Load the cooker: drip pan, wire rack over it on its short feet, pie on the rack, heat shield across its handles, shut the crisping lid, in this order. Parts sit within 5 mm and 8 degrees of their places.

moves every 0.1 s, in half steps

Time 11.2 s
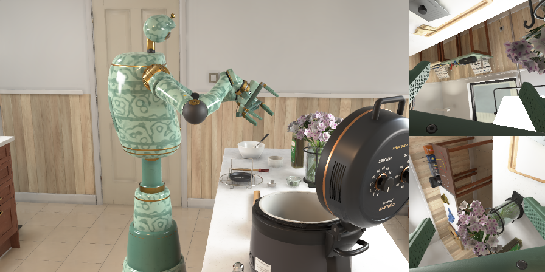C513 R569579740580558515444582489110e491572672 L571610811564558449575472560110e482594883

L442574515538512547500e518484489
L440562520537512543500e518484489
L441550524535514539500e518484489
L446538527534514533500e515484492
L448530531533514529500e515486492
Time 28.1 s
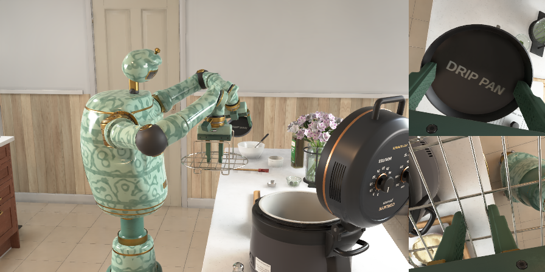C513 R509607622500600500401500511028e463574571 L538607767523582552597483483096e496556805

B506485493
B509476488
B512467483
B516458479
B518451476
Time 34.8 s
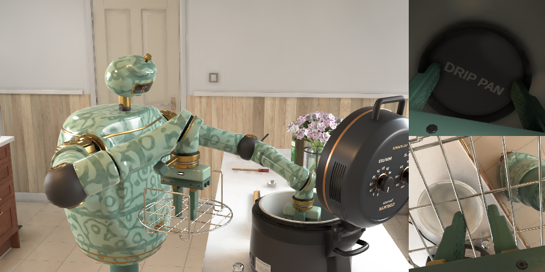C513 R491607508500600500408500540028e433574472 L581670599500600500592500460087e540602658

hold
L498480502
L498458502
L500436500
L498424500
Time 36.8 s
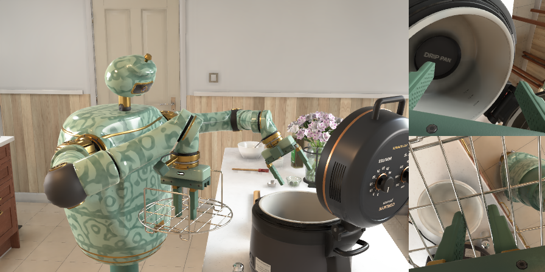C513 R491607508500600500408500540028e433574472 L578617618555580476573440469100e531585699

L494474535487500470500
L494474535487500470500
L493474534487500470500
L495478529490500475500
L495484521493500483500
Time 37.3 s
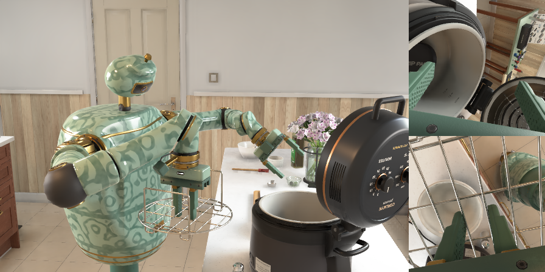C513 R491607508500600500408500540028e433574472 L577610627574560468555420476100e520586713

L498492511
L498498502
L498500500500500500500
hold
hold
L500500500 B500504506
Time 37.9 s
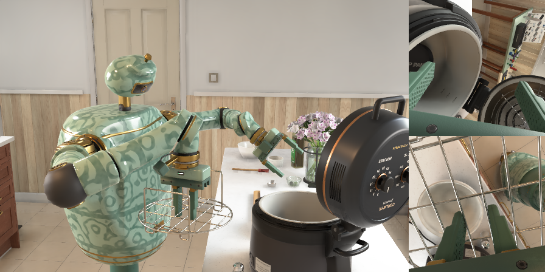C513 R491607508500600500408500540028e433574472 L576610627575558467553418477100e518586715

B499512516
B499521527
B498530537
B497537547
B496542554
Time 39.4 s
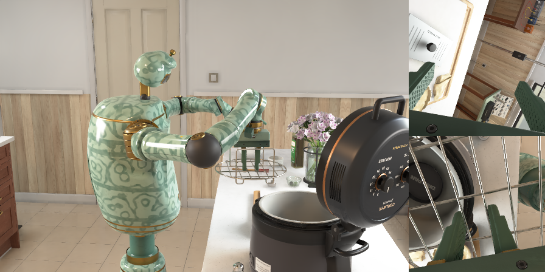C513 R538607600500600499400500493028e502574541 L558610745581558505558418504100e466586796

hold
hold
hold
hold
R528498498500502500500
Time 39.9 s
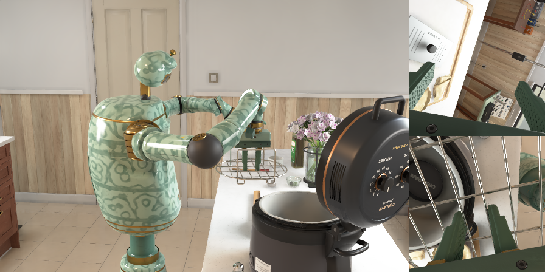C513 R538607600500600500400500493028e502574541 L558610745581558506558419504100e466586796

R559502490500506500500
R579504487500508500500
R587502488500508498500
R591502489500510498500
R591502489500510498500
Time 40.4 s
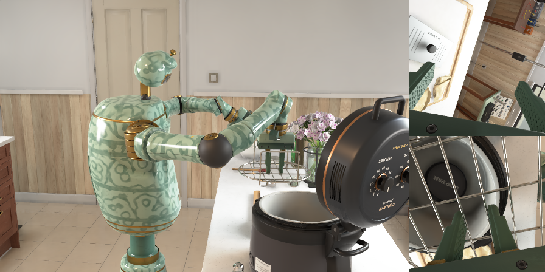C513 R559608597499600500400499500028e510576549 L558610745581558506558419504100e466586796

R589502488500510498500
R583502487499508496500
R567502489499506496500e527514540
R547500492500506498500
R526498496
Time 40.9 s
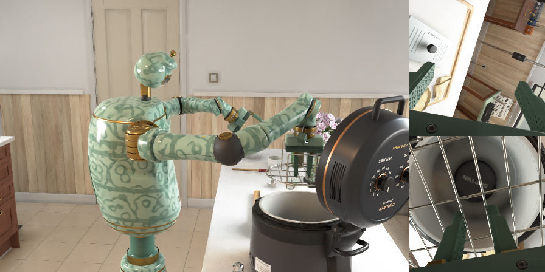C513 R579609594499600500400499507028e519578560 L558610745581558506558419504100e466587796

hold
hold
R498498500
hold
hold
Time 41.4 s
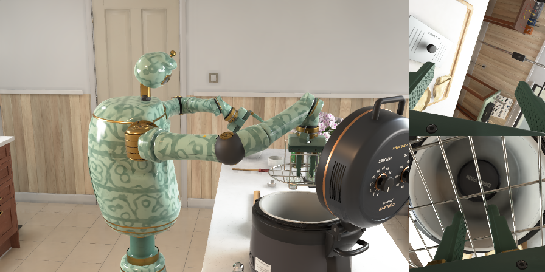C513 R580609594500600500400500507028e520578561 L558610745581558506558418504100e466587796

hold
R498498502
hold
hold
hold
R498528511
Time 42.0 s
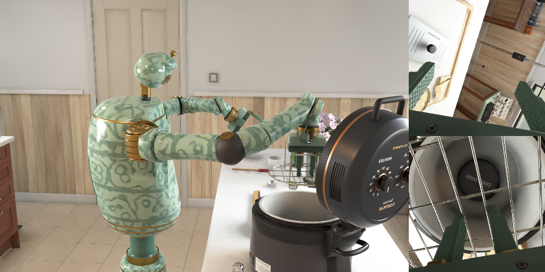C513 R580609594500600500400500507028e520578561 L558610745581558506558419504100e466587796

R499558518
R501574520
R501576518
R498576512
R497572507
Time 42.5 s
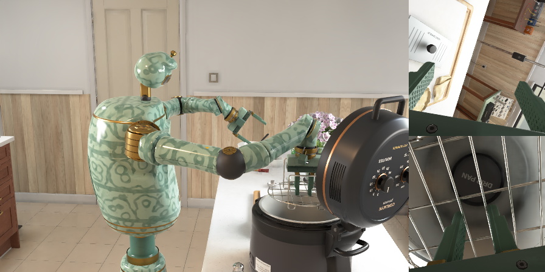C513 R580628599500600500400500507028e520590562 L558610745581558506558419504100e466587796

R496570503e492552503
R498570500e490550504
R498572500
R498572500
R498570500
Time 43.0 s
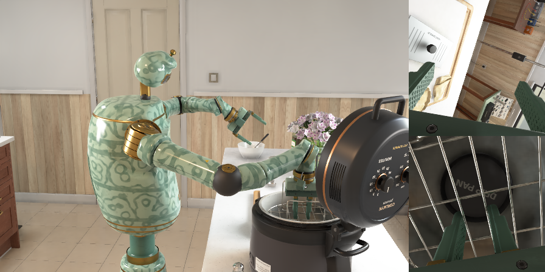C513 R580649600500600500400500507028e518603563 L558610745581558506558419504100e466586796

R498570498
R500566498
R500556500
R498542500
R498528500
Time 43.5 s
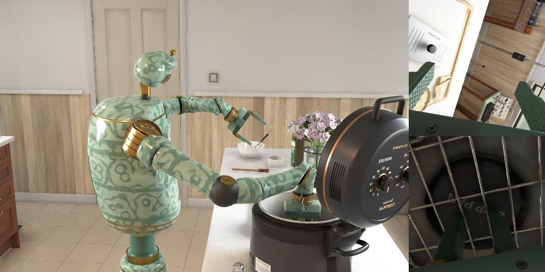C513 R580666599500600500400500507028e516611565 L558610745581558506558419504100e466586796

R498514500
hold
hold
hold
R498504500500500500514
hold
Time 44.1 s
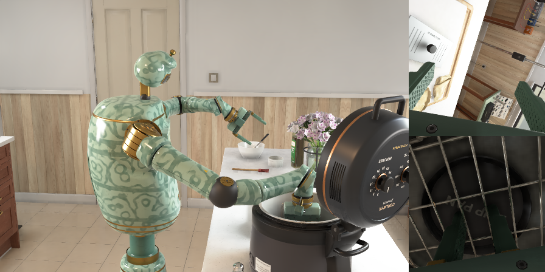C513 R580667599500600500400500507028e516612565 L558610745581558506558418504100e466586796

hold
R500500500
R500488498
R500468498
R500448500
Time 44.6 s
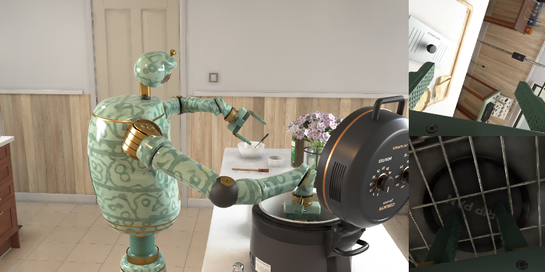C513 R580665599500600500400500507042e516611565 L558610745581558506558418504100e466586796

R498432500
R500418500
R500406500
R498400500
R496400499
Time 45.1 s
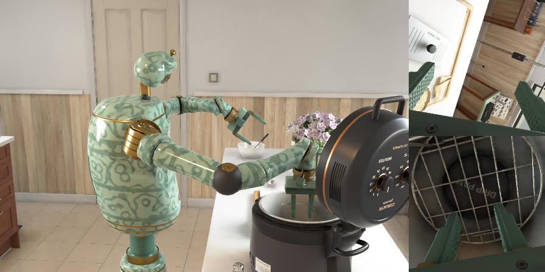C513 R580642599501600500400500507042e518599562 L558610745581558506558418504100e466586796

R495412495499498494540
R493430493501496480540
R487454492501496469540
R484468488501496467540
R484476488501496467540
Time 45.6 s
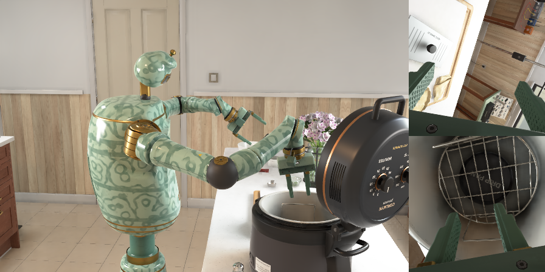C513 R577625598520598501402520504051e513594553 L558610745581558506558418504100e466586796

R486478490501496467540
R484478490499496468519
R484476490501496465500
R484476490501496465500
R484476488501494467500
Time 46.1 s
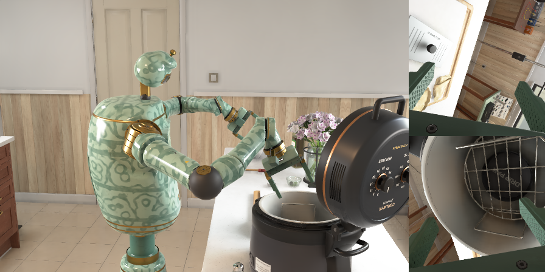C513 R573619595550586502414550501100e502597542 L558610745581558506558418504100e466586796

R482474489501494467500e454514467
R482474491501496467500e454510469
R484474490501496467500
R484474490499496468500
R485478492499496472500
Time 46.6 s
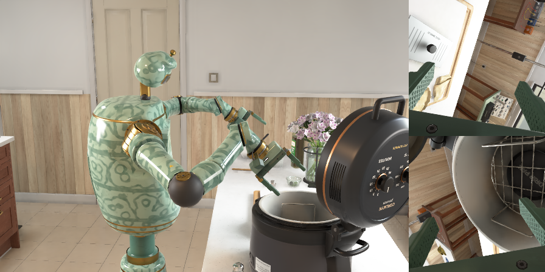C513 R569612592574567505433574497100e489598533 L558610745581558506558418504100e466586796

R487482494500496478500
R491488495500498486500
hold
hold
hold
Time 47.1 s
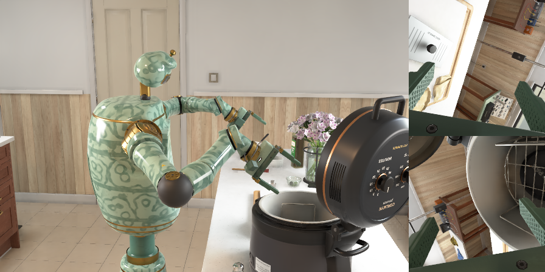C513 R567610591582558506442582496100e483597530 L558610745581558506558418504100e466586796

hold
hold
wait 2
B500502505
B502506518
B503510534
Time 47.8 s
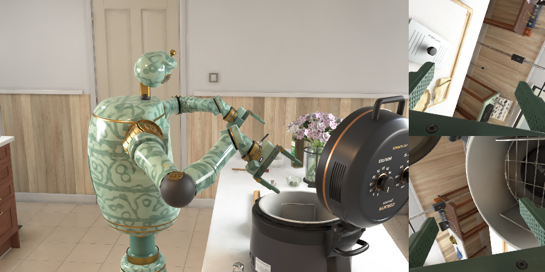C513 R568610595581558508442582495100e487597532 L556610748581558508558418505100e463586798

B504515549
B505518559
B506519563
B505518559
B504516550
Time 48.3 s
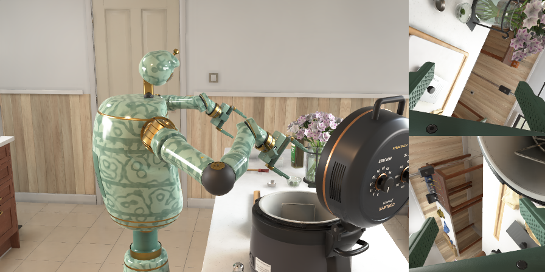C513 R581610634578558524445581483100e514597554 L537610781578558524555419518100e435586809

B503511536
B502505518
hold
hold
hold
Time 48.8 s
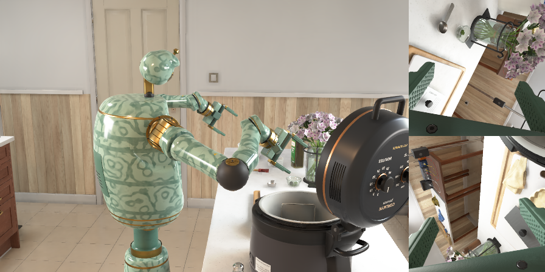C513 R583610646576558530446582479100e522597562 L529610790576558530554418521100e426586811

hold
R504476512495494509500 L508514472493496505500
R511452518489488518500 L520528438486490512500
R518444521485484523500 L531536418483488519500
R518446525484480525500 L534540409481486521500
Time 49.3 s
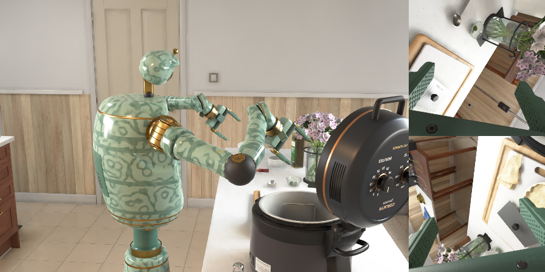C513 R585602649567568530439573469100e529595569 L533615779569567528559426531100e441588810

R515464528484480525500 L530540408481486519500
R511484529484480527500 L527540404481486519500
R510512527486480527500 L529540406481486519500
R514532524486480525500 L531540404481486519500
R516542524484482525500 L529540404481486519500
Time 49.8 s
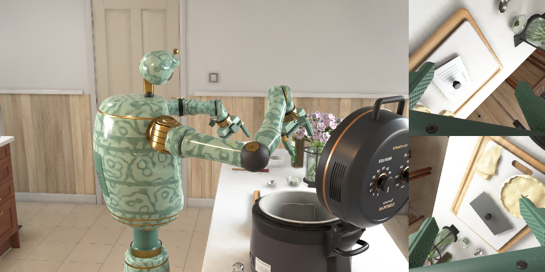C513 R589600656542586530432551447100e539590583 L541627753552582523565444552100e471589798

R514544524484482525500 L529538404479486520500
R512546524484482525500 L529538406479486520500
R512552524484480525500 L527538406481488519500
R512568522486482525500 L529538404481488517500
R511584520486484525500 L529538404479486518500
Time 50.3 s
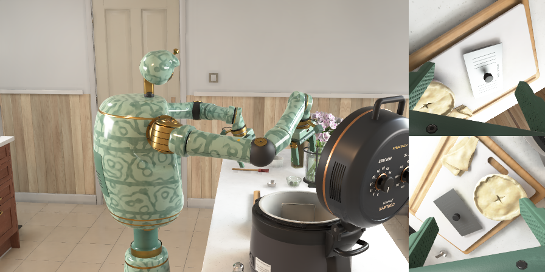C513 R593615663514597521434525429100e545591598 L550637727533594513565468568100e491590779

R511598518487484520500 L529538402479486518500
R509602517489486518500 L529536406479488518500
R508602515488488516500 L529536406479488518500
R508596513490488514500 L528534410481488517500
R506580511494490511500 L525528427484488513500
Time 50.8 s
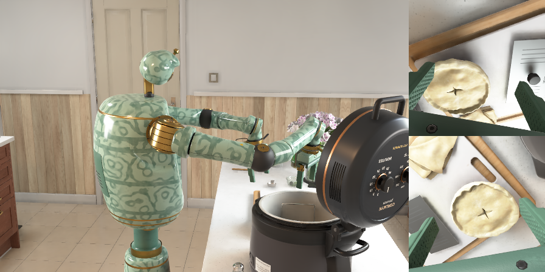C513 R596642667494599510442504419100e547600614 L558648701514599499559493580100e502596756

R503556508495494507500 L518520447487492508500
R501528504496498503500 L508510472492496503500
hold
hold
hold
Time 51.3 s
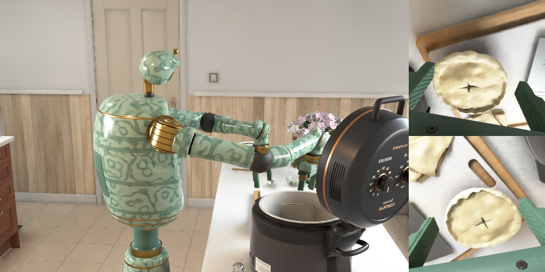C513 R597650668489599507444500417100e546603619 L560651694509599493556500583100e503598748

hold
hold
L500498502
R500498502
hold
L500500500
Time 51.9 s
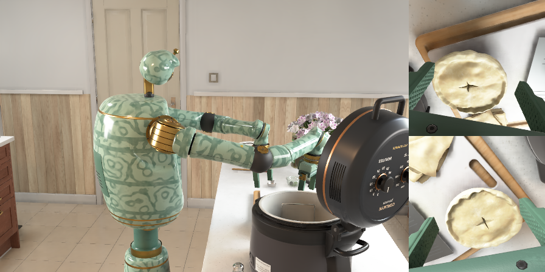C513 R597650669490599507444500417100e546602620 L560651694510599493556500583100e503598749

hold
hold
R498530500 L502530500
R498562502 L504562499
R498576502 L504576499
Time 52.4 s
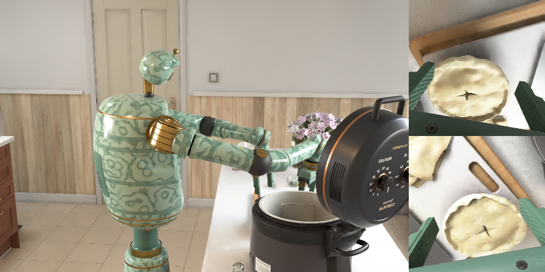C513 R597659669489599507444500417100e545606621 L561660694509599493556500583100e503602747

R498574502 L506574499
R496572503 L504570497
R496566503 L501566496
R494556503 L504556497
R492544503 L506544497
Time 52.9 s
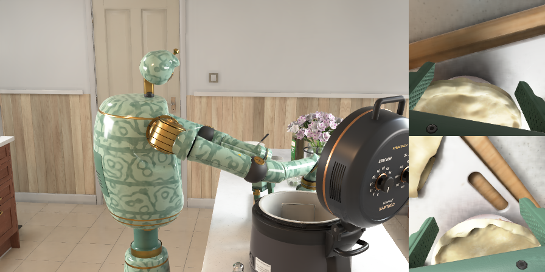C513 R596677670489599507444500417100e543613625 L562678693509599494556500583100e500611741

R487528508 L511528492
R484516511 L515516490
R483506509 L515506490
R483500509 L514500488
R484498511 L516498487
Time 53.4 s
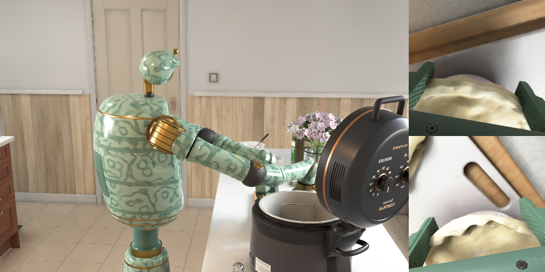C513 R593680672491599507443500418101e541617624 L566681691509599494556500583101e501612733

R482500511 L516498487
R480500515
hold
hold
R482488517 L511484492
R482472517 L511468492
